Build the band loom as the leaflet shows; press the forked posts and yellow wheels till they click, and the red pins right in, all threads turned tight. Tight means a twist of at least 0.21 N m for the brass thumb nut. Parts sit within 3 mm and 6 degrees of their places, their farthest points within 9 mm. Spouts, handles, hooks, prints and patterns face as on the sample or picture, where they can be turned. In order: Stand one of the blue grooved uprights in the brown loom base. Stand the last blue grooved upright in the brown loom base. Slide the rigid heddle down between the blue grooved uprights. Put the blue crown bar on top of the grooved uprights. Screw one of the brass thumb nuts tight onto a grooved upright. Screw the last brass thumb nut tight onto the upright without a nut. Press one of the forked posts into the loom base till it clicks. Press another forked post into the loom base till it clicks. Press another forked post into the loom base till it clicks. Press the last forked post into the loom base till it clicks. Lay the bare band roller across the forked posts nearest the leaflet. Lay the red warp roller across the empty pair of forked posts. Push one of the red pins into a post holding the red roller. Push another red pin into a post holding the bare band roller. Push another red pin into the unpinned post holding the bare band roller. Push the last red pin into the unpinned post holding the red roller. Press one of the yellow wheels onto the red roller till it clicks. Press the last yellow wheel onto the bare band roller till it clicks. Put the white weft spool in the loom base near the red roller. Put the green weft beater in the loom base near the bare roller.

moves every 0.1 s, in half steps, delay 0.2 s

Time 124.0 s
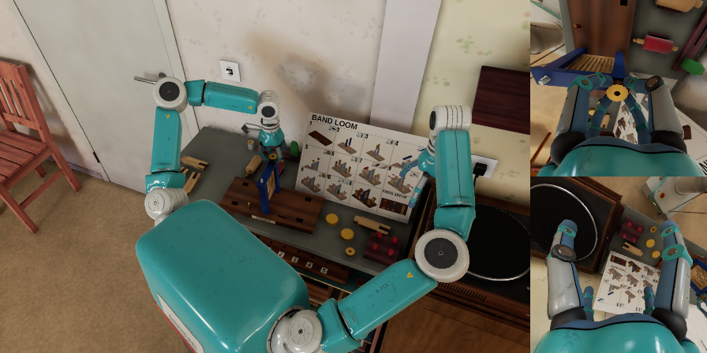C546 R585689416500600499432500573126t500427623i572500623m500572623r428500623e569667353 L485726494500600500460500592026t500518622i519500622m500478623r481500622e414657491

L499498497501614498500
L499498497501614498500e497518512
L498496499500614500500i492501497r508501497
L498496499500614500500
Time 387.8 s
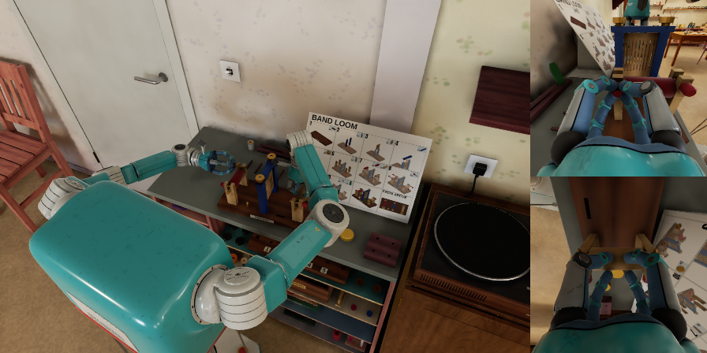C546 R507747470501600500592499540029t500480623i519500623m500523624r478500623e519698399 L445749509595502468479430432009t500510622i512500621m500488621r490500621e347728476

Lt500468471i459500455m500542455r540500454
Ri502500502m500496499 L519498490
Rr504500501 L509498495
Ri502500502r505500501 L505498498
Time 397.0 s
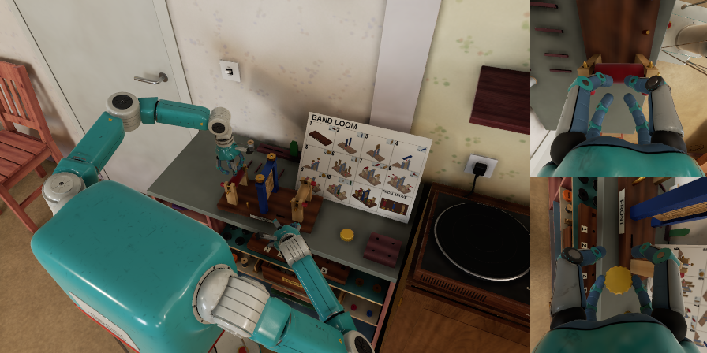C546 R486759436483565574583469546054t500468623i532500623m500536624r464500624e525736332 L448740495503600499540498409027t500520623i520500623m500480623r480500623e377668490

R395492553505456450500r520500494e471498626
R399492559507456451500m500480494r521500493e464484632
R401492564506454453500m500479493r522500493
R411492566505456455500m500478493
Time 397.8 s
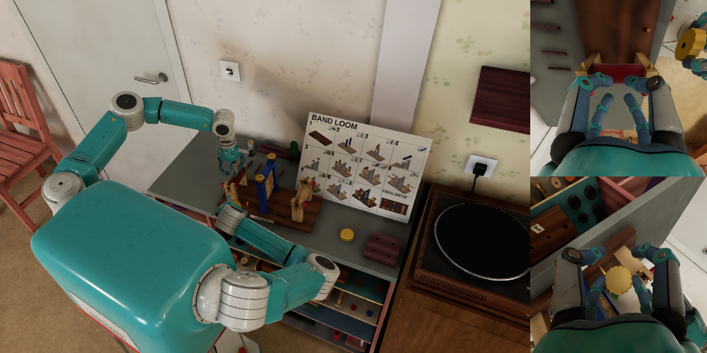C546 R442756460483570569500430571054t500468623i532500623m500536624r464500624e511731383 L448741495500600500540500409027t500520623i520500623m500480623r480500623e379667489

R493496506m500475492r525500491
Rm500475491r526500491
R499496497m500474491
Rr527500490
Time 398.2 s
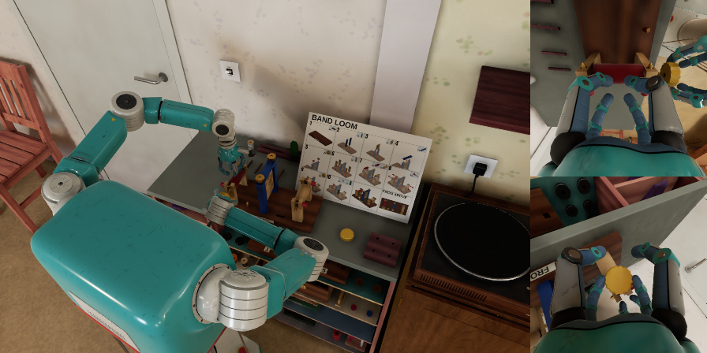C546 R436756466483571568484430569054t500468623i532500623m500536624r465500624e506726391 L448741495500600500540500409027t500520623i520500623m500480623r480500623e379667489

Rm500473490
R501498498m500472490r528500490
R501498496r528500489
Rm500471489r529500489
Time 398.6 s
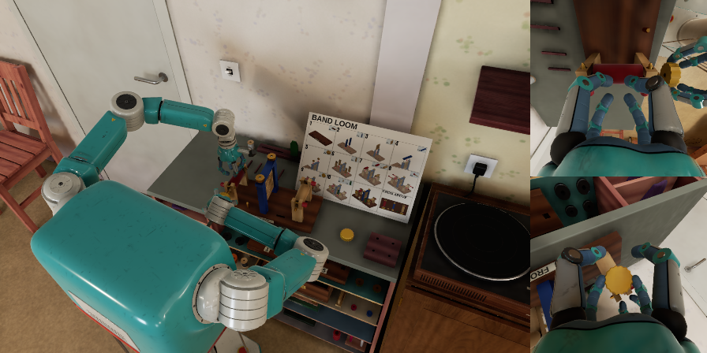C546 R436756466483571568484430569054t500468623i532500623m500535624r465500624e506726391 L448741495500600500540500409027t500520623i520500623m500480623r480500623e379667489

Rr530500489
Rm500470488r530500488
hold
Rm500469488r531500488 L501502498
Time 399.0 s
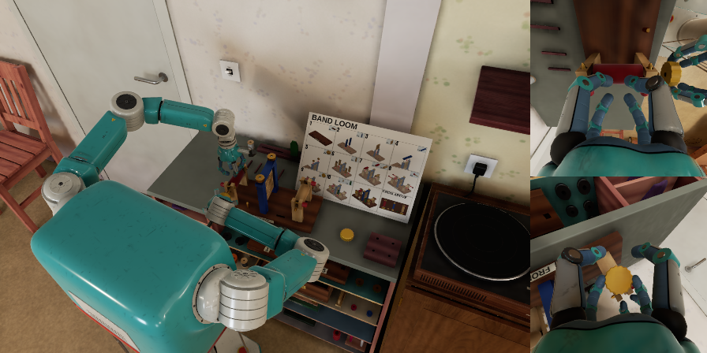C546 R436756465483571568484430569054t500468623i532500623m500535624r465500624e507727391 L448741495500600500540500409027t500520623i520500623m500480623r480500623e379667489

Rr532500487 L503512499
Rm500468487 L504520500
Rr533500487 L504524501
Rm500467487r533500486 L504524501
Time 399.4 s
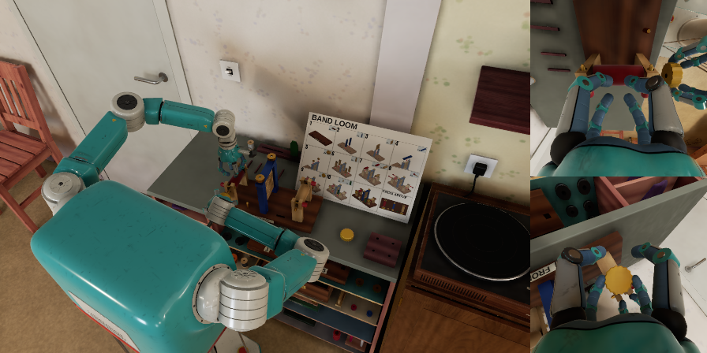C546 R436756465483571568484430569053t500468623i532500623m500535623r465500623e507727391 L448742495500600500540500409027t500520623i520500623m500480623r480500623e379668489

Rm500467486r534500486 L501524498
Rm500466486 L499524497
Rr534500485 L501530498i501500501
R501500503m500465485r535500485 L501532498
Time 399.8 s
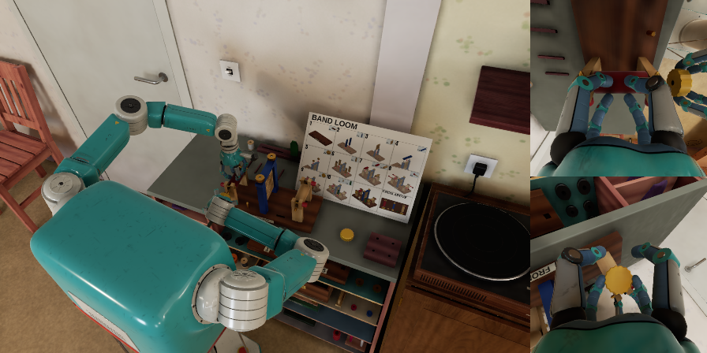C546 R436756465483571568484430569053t500468623i532500623m500535623r465500623e507726391 L449746495501600501541500409027t500520623i520500623m500479623r480500623e381671489

hold
Rm500464484r536500484
hold
Rm500463484r537500483 Li501500502m500501501r501500502
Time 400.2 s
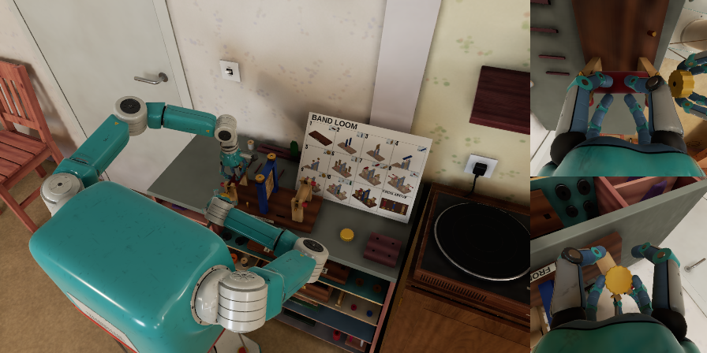C546 R436756465483571568484430569053t500468623i532500623m500535623r465500623e506727391 L449746495501600501541501409027t500520623i520500622m500479623r479500622e381671489

R504498506
R508496512503504499500
R510498517m500463483
R509498516503502499500
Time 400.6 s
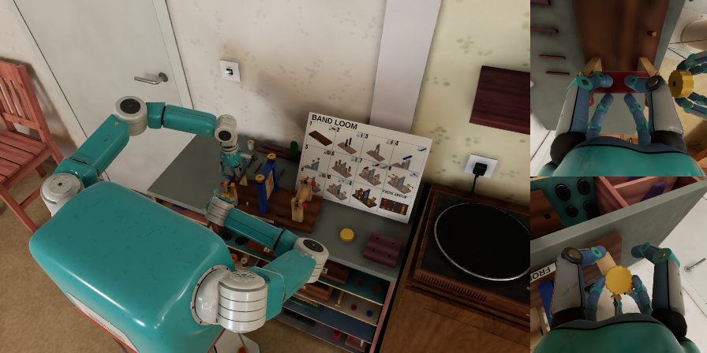C546 R436756465483571568484430569053t500468623i532500623m500535623r465500623e506727391 L449746495501600501541501409027t500520623i520500622m500479623r479500622e381671489

R507498514r538500482
R506498513500502500500e501492507 Li502500503
R506498513 Lr501500502
R504500510
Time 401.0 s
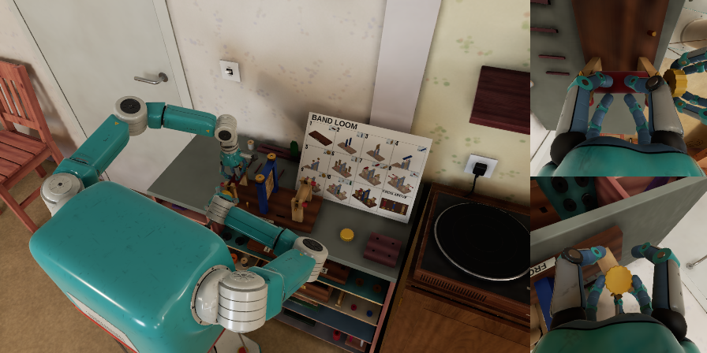C546 R438756468485570570484428568053t500468623i532500623m500535623r465500623e506726392 L449746495501600501541501409027t500520623i520500622m500479623r479500623e381671489

hold
Rm500463482
L498534499
hold
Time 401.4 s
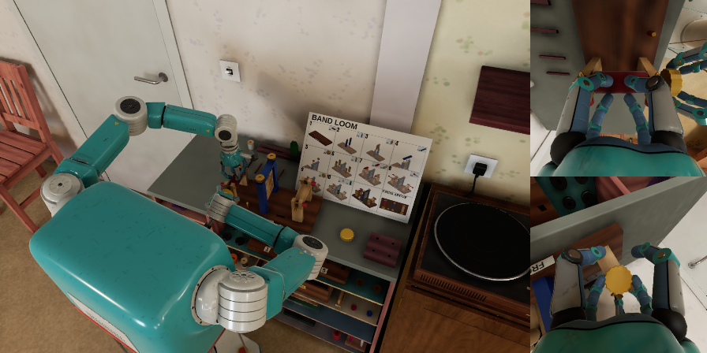C546 R438756469486570570485428568053t500468623i532500623m500535623r465500623e506725393 L449746495501600501540501409027t500520623i520500623m500480623r479500623e381671489

hold
hold
R503498510 Li503500502
R507498516
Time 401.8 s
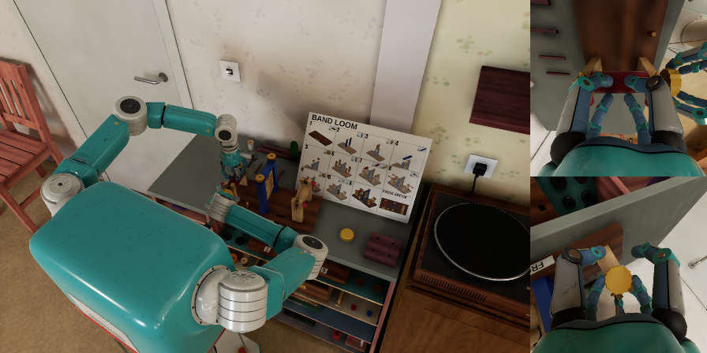C546 R438756469486570570485428568053t500468623i532500623m500535623r465500623e506725393 L449746495501600501540501408027t500520623i520500623m500480623r480500623e381671489

R509498521
R510498523
R510498523 Li503500501m500501500
R511498526
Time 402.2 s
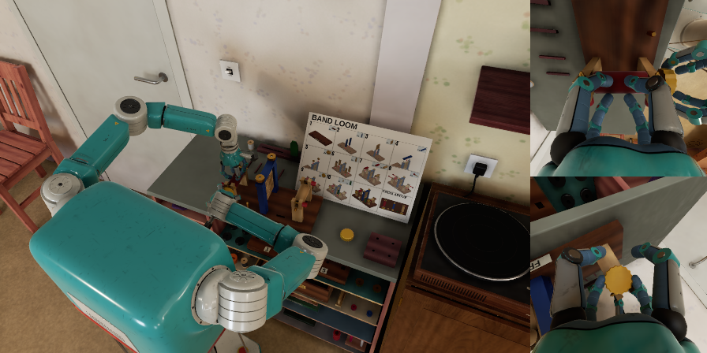C546 R439756471486570570485429568053t500468623i532500623m500535623r465500623e506725393 L449746495501600501540501408027t500520623i520500623m500480623r480500623e381671489

R510498523 Li503500501
R508498518m500464483 Lm500501500
R505498509
R501498498 Li501500502
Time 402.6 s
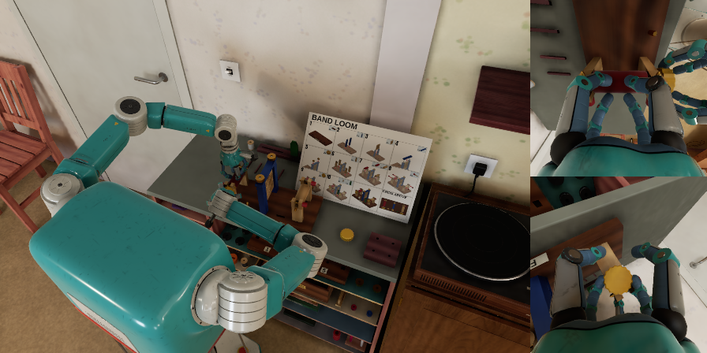C546 R439756473486570570485429569052t500468623i532500623m500534623r464500623e506724394 L449746496501600502540501408027t500520623i521500623m500480623r481500623e381671489

R501498498
Rm500464483 Lr499500503
hold
Rr538500482 Lr498500503
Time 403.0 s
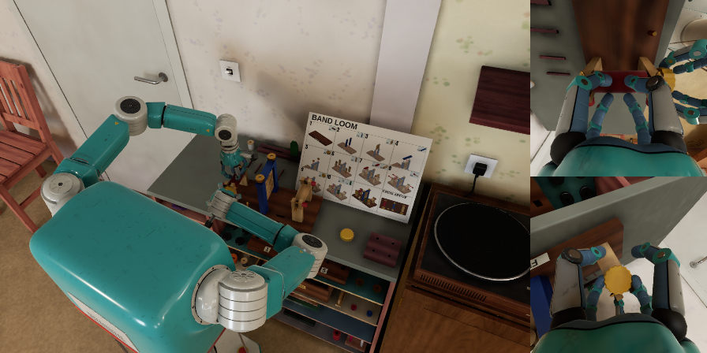C546 R439756472486570570485428568052t500468623i532500623m500534623r464500623e506725393 L449746495501600501540501408027t500520623i521500623m500480624r481500623e381671489

R500498500m500464484 Li501500502m500501499r498500502
R500498496
R497498492
hold
